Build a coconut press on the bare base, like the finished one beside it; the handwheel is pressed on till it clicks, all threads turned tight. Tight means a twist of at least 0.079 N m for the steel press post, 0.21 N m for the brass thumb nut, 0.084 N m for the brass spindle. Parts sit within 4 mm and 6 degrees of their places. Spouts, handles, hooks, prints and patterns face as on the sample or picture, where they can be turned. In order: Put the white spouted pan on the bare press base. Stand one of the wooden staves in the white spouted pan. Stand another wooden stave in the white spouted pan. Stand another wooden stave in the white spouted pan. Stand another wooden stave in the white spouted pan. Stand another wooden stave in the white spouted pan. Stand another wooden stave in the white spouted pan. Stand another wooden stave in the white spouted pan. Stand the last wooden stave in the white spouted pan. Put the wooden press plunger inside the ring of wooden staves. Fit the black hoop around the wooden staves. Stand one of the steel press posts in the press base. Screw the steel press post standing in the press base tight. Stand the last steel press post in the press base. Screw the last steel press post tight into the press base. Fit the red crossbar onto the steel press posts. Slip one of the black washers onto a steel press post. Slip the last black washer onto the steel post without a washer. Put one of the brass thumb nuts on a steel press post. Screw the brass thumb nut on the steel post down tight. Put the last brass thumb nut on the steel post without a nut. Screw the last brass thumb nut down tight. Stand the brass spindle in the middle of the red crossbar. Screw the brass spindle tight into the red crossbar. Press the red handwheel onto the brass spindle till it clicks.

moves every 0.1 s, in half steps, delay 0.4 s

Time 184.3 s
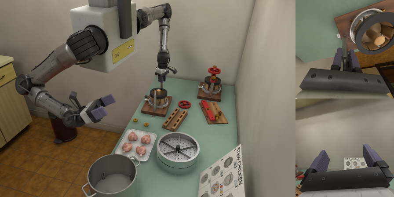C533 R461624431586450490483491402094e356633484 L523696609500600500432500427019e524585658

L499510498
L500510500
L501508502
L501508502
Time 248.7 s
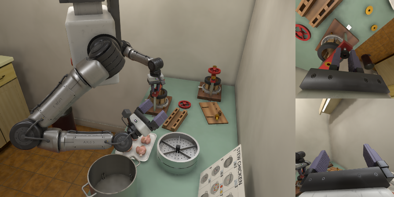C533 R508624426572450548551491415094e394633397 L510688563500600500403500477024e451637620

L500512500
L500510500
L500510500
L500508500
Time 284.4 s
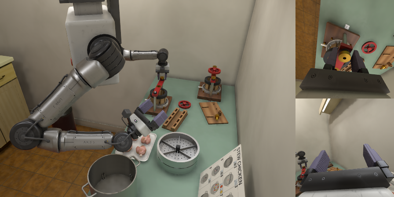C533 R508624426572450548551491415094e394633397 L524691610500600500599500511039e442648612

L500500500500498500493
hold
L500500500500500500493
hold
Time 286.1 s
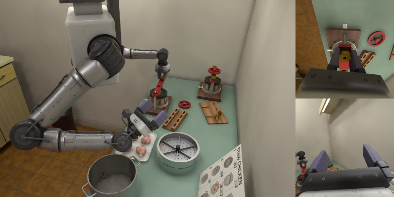C533 R508625426572450548551491415094e394633397 L524691610500600500581500441030e442641619

L500500500500534500500
L500500500500540500500
L500500500500564500500
L500500500500592500500
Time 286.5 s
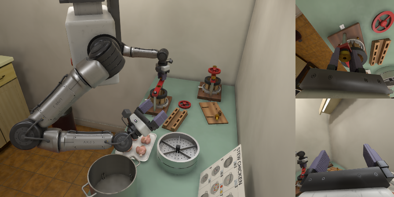C533 R508624426572450548551491415094e394633397 L524691610500600500557500418030e443638621

L500500500500604500500
L500502500500602500500
L500500500500576500500
L500500500500550500500
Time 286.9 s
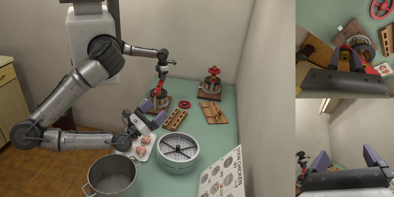C533 R508624426572450548551491415094e394633397 L524691609500600500512500401030e444635623

L500500500500538500500
L500500500500534500500
L500500500500534500500
L500500500500538500500
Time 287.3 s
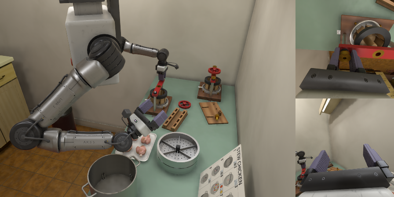C533 R508625426572450548551491415094e394633397 L524691609500600500455500411030e445631626

L500500500500546500500
L500500500500554500500
L500500500500558500500
L500500500500558500500
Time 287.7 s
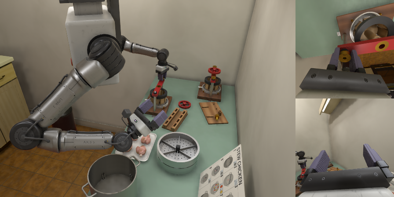C533 R508624426572450548551491415094e394633397 L524691609500600500432500427030e445629627

L500500500500544500500
L500500500500528500500
L500500500500522500500
L500500500500496500500
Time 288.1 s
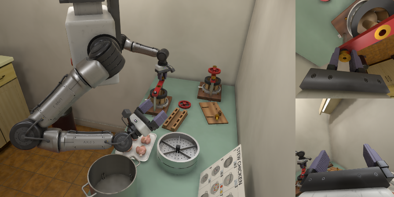C533 R508624426572450548551491415094e394633397 L524691609500600500408500461030e446627628

hold
hold
hold
hold
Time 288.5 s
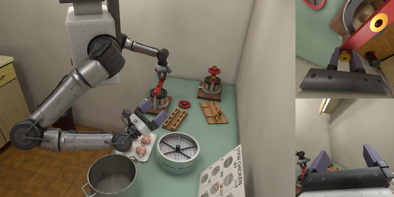C533 R508624426572450548551491415094e394633397 L523691609500600500404500471030e446627628

L500500500500516500500
L500500500500534500500
L500500500500536500500
L500500500500528500500
L500500500500518500500
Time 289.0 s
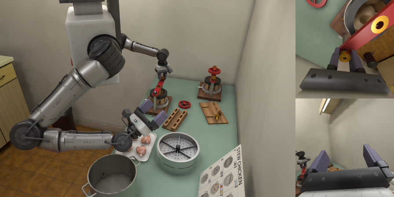C533 R508624426572450548551491415094e394633397 L524691609500600500404500473030e446627628

L500500500500512500500
L500500500500508500500
hold
hold
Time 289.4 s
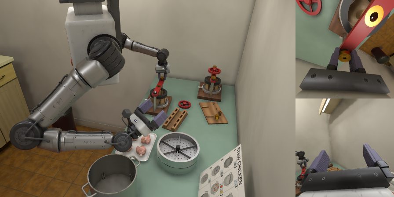C533 R508624426572450548551491415094e394633397 L523691609500600500400500493030e446626629

L502500499500500500510
L502500499500500500509
hold
hold
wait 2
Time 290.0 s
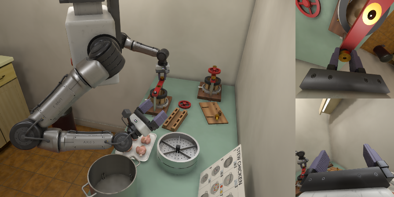C533 R508624426572450548551491415094e394633397 L523691609500600500400500496030e447626629

hold
hold
L498498501
hold
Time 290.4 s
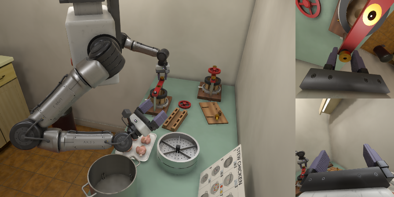C533 R508624426572450548551491415094e394633397 L524691609500600500400500496039e447626629

L498500501500494500500
L500500500500488500493
L500500500500488500500
L500500500500492500493
L500500500500496500500
L500500500500498500500
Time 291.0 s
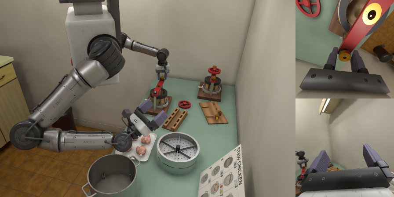C533 R508624426572450548551491415094e394633397 L523691610500600500400500493039e446626629

L500500500500500500493
L500500500500500500500
L500500500500500500493
hold
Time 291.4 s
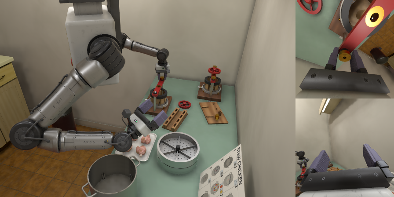C533 R508624426572450548551491415094e394633397 L523691610500600500401500488032e446626629

hold
hold
L500500500500524500493
L500500500500548500500
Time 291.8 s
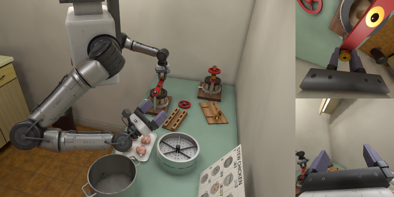C533 R508624426572450548551491415094e394633397 L523691610500600500401500488030e446626629

L500500500500556500500
L500500500500556500500
L500500500500558500500
L500500500500498500500
hold
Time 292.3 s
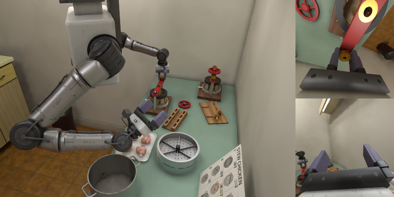C533 R508624426572450548551491415094e394633397 L523691610500600500401500515030e447625629

hold
hold
hold
L500500500500518500500
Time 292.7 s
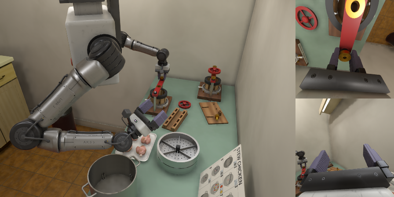C533 R508624426572450548551491415094e394633397 L523691610500600500403500524030e447624630

L500500500500534500500
L500500500500534500500
L500500500500528500500
L500500500500520500500
L500500500500512500500
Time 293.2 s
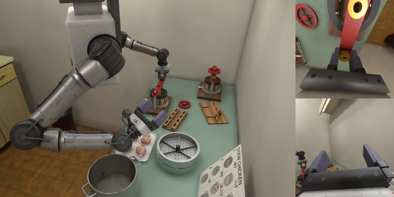C533 R508624426572450548551491415094e394633397 L523691610500600500405500531030e447624630

L500500500500506500500
L500500500500504500500
hold
hold
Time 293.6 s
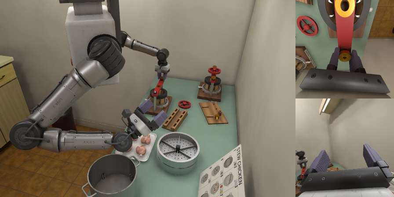C533 R508624426572450548551491415094e394633397 L524691610500600500412500547030e447623630

L500500500500500500510
L500500500500500500509
hold
hold
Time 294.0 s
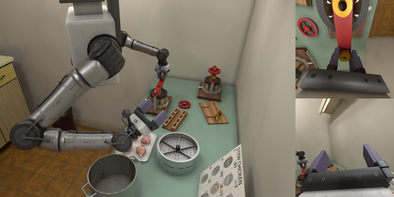C533 R508624426572450548551491415094e394633397 L524691610500600500413500549030e447623630

hold
hold
hold
hold
L500500500500494500500
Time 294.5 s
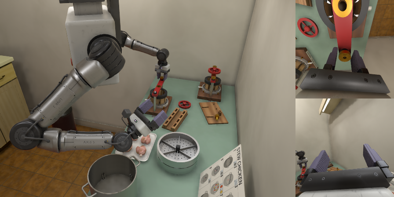C533 R508624426572450548551491415094e394633397 L524691610500600500413500549039e447623630

L500500500500490500493
L500500500500490500500
L500500500500490500493
hold
L500500500500498500493
hold
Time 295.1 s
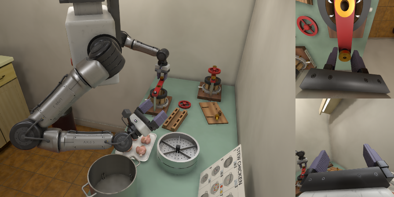C533 R508624426572450548551491415094e394633397 L524691610500600500410500544037e447623630

L500500500500500500493
hold
hold
hold
L500500500500500500493
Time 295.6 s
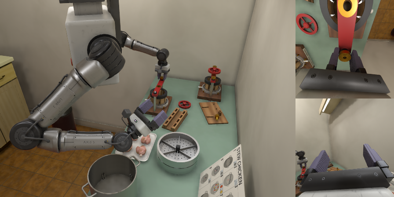C533 R508624426572450548551491415094e394633397 L524691610500600500409500541032e447624630

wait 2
L500500500500524500500
L500500500500548500500
L500500500500558500500
L500500500500554500500
L500500500500542500500
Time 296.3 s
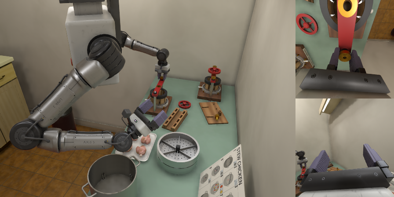C533 R508624426572450548551491415094e394633397 L524691610500600500412500547030e447623630

L500500500500490500500
hold
hold
hold
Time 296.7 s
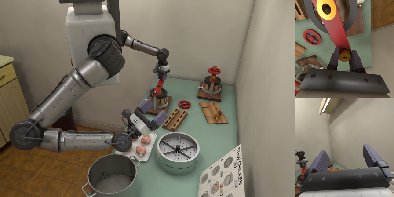C533 R508624426572450548551491415094e394633397 L524691610500600500435500576030e448622631

hold
L500500500500518500500
L500500500500534500500
L500500500500536500500
L500500500500528500500
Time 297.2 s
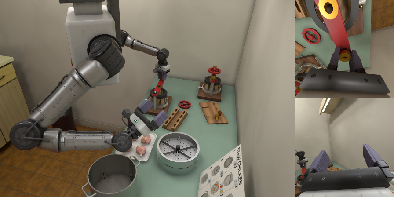C533 R508624426572450548551491415094e394633397 L524691610500600500427500568029e448622631

L500500500500520500500
L500500500500512500500
L500500500500506500500
L500500500500504500500
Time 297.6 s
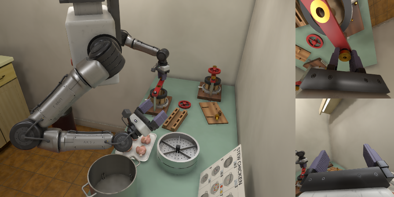C533 R508624426572450548551491415094e394633397 L524691610500600500444500583030e448621631

hold
hold
L500500500500500500510
L500500500500500500509
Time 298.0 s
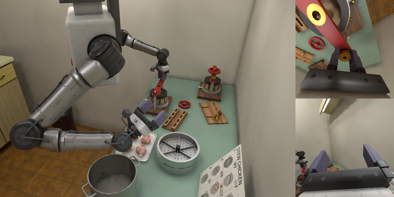C533 R508624426572450548551491415094e394633397 L524691610500600500448500586030e448621631

hold
hold
hold
hold
hold
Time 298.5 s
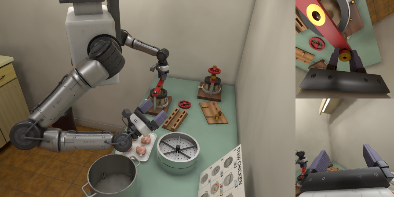C533 R508624426572450548551491415094e394633397 L524691610500600500448500586040e448621631

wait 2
L497500500500494500500
L497500500500458500500
L500500500500420500500
L502500499498402501500
L499500498498398501500
L498500501500396500500
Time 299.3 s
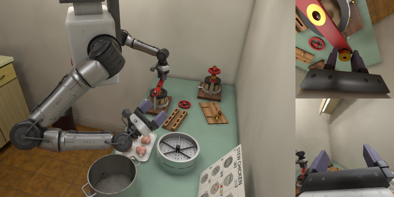C533 R508624426572450548551491415094e394633397 L523691610500600500443500582039e448622631

L498500501501396502500
L500500500501398502500
L502500499500398500500
L500500500500398500500
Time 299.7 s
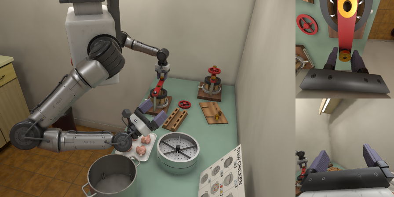C533 R508624426572450548551491415094e394633397 L523691609500600499403500523039e446625629

L500500500500398500500
L500500500500400500500
L500500500500400500500
L500500500501398502500
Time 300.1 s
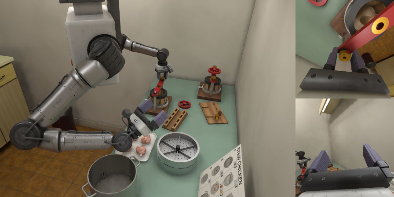C533 R508624426572450548551491415094e394633397 L523691609500600500415500448039e445629627

L500502500501398502500
L502500499502398499500
L500500500500404500461
L500500500500438500500
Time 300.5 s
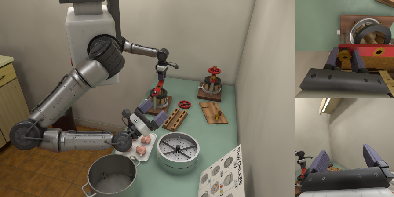C533 R508624426572450548551491415094e394633397 L523691610500600499475499403039e444633624

L500500500500474500500
L500500500500492500500
hold
hold
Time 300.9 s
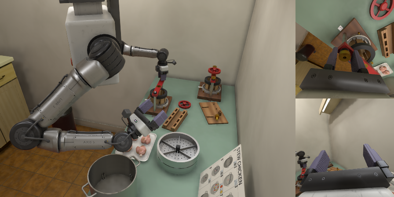C533 R508624426572450548551491415094e394633397 L523691610500600500545500411039e443638621

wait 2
L500500500500524500500
L500500500500550500500
L500500500500560500500
L500500500500560500500
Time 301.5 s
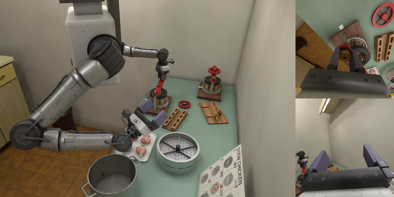C533 R508624426572450548551491415094e394633397 L523691609500600500551500414030e443638621

L500500500500484500500
hold
hold
hold
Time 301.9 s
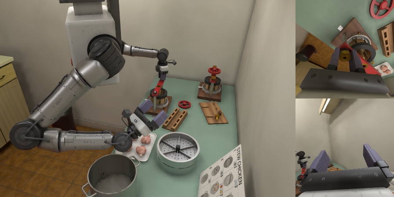C533 R508624426572450548551491415094e394633397 L523691609500600500520500402029e443635623

hold
L500500500500514500500
L500500500500530500500
L500500500500534500500
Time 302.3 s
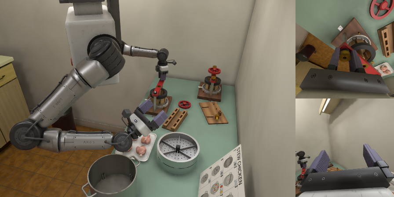C533 R508624426572450548551491415094e394633397 L523691609500600500530500405029e443637622

L499500498500530500500
L499500498500524500500
L500500500500518500500
hold
